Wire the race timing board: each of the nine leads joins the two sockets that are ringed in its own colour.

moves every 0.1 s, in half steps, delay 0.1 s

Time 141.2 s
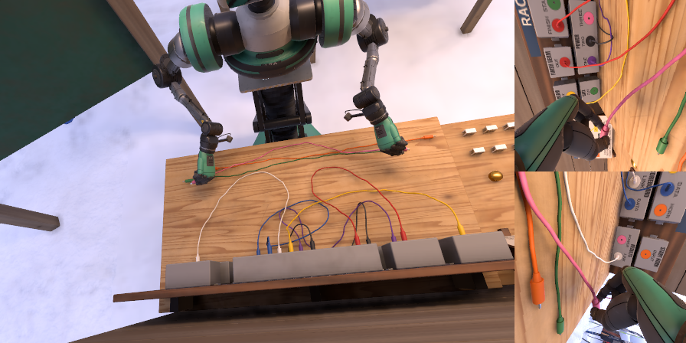C567 R393743334424557469544510411002t515534624i516558626m506545564r490543557l478542552e367705438 L579730348578561485523495597002t515466624i516442625m507455564r490457557l478458551e569713458

R529498452506466506500t502518493i503482493 L425474446504540500500t502485495i503515494
R527498451508466507500 L425478453504540500500t502484494i503517493
R529496452508466507500t502518494 L427480459503540499500
R527496451508466507500 L429484462503540499500
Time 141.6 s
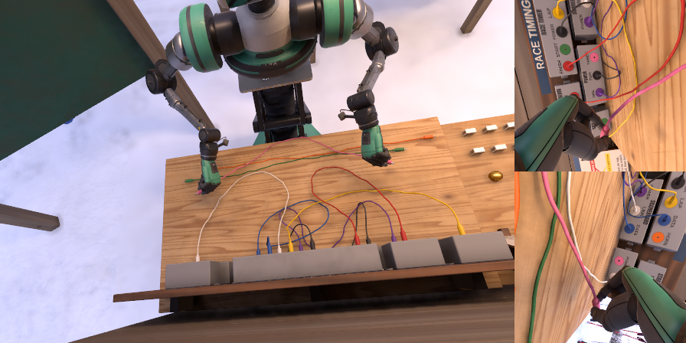C567 R399742323430555454563517424001t515535624i516558626m506545563r490543556l478542551e363703429 L563725336572561467548491587002t515465624i516442625m507455563r490457556l478458551e575713446

R526498453506466506500 L431486463504540500500i503516494
R526500453506466506500 L432486457504540500500
R524500452509466505500 L434488451504538500500
R524498449509466505500 L436492443504538500500
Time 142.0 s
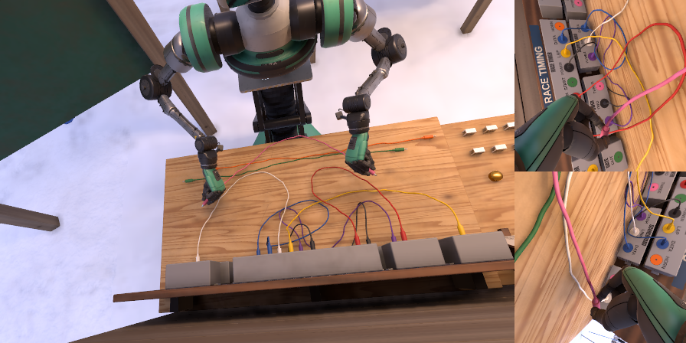C567 R405742313440554441578523442001t515535624i516558626m506545563r490543556l478542551e360700419 L549722327561562450570488570002t515465624i517442625m507455563r490457556l478458551e579711435

R524498449508466507500 L437494434506540501500
R524500449506466506500 L438500428504540500500
R523502446506466506500 L440508425504540500500
R519504444508466507500 L445520421504540500500
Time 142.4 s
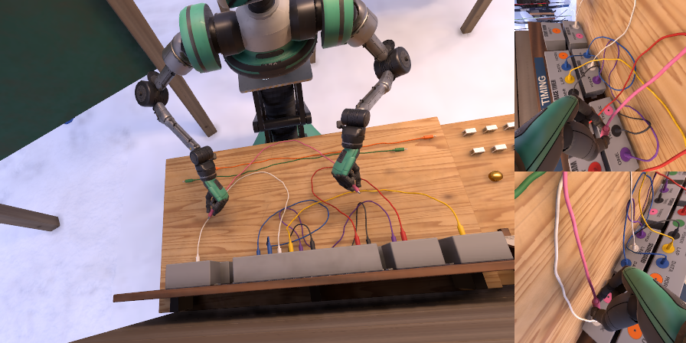C567 R410742302453555431588530463001t515535624i516558626m506545563r490543556l478542551e360696409 L535722313546564439586485549002t515465624i517442625m507455563r490457556l478458551e579710420

R520506442508466507500 L452534420504540500500
R518510439509466505500 L466556424503540502500
R513514435509466505500 L484576430503538502500
R506516431508466507500 L498586436503536502500
